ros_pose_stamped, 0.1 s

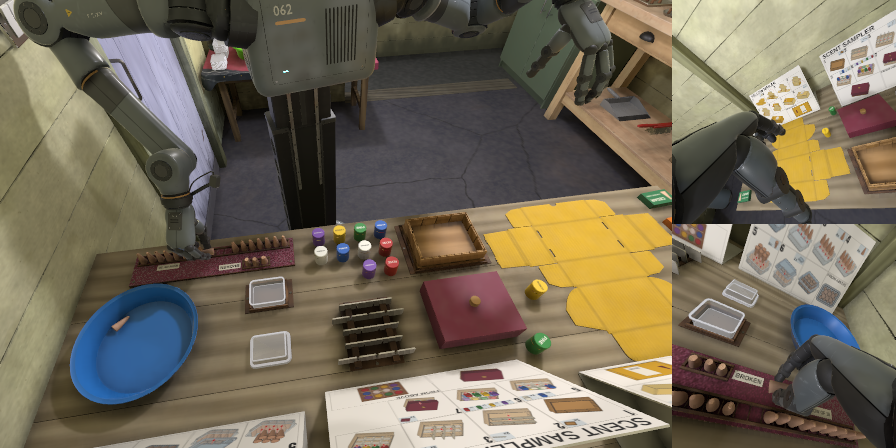R 267 -364 891, -8 17 -98, 89 -44 -15, 1, tips 16 33 124, 24 58 125, 6 44 70, -13 41 63. L 370 421 1226, 1 0 -100, -98 -17 -1, 96, tips 17 13 122, 29 -106 123, 6 -107 125, -18 -107 121. Base. Camera 796 -207 1551, -59 21 -78, 35 94 -1
right_pose: {position: {x: 0.2671, y: -0.3640, z: 0.8905}, orientation: {x: -0.848, y: -0.522, z: -0.009, w: 0.092}}
right_gripper: {position: 0.0011}
right_thumb: {thumb_x: 0.0162, thumb_y: 0.0334, thumb_z: 0.1239}
right_index: {index_x: 0.0245, index_y: 0.0579, index_z: 0.1253}
right_middle: {middle_x: 0.0056, middle_y: 0.0441, middle_z: 0.0700}
right_ring: {ring_x: -0.0133, ring_y: 0.0410, ring_z: 0.0630}
left_pose: {position: {x: 0.3703, y: 0.4208, z: 1.2257}, orientation: {x: -0.766, y: 0.643, z: -0.003, w: 0.004}}
left_gripper: {position: 0.0960}
left_thumb: {thumb_x: 0.0169, thumb_y: 0.0126, thumb_z: 0.1220}
left_index: {index_x: 0.0291, index_y: -0.1060, index_z: 0.1235}
left_middle: {middle_x: 0.0056, middle_y: -0.1069, middle_z: 0.1246}
left_ring: {ring_x: -0.0180, ring_y: -0.1070, ring_z: 0.1210}
base: {forward: 0.0000, left: 0.0000, turn_left: 0.000}

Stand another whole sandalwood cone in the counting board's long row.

right_pose: {position: {x: 0.2507, y: -0.3532, z: 0.8934}, orientation: {x: -0.830, y: -0.548, z: 0.085, w: -0.049}}
right_gripper: {position: 0.0000}
right_thumb: {thumb_x: 0.0172, thumb_y: 0.0379, thumb_z: 0.1229}
right_index: {index_x: 0.0244, index_y: 0.0535, index_z: 0.1239}
right_middle: {middle_x: 0.0056, middle_y: 0.0440, middle_z: 0.0707}
right_ring: {ring_x: -0.0131, ring_y: 0.0411, ring_z: 0.0630}
left_pose: {position: {x: 0.3711, y: 0.4203, z: 1.2260}, orientation: {x: -0.766, y: 0.643, z: -0.003, w: 0.004}}
base: {forward: 0.0000, left: -0.0001, turn_left: 0.000}
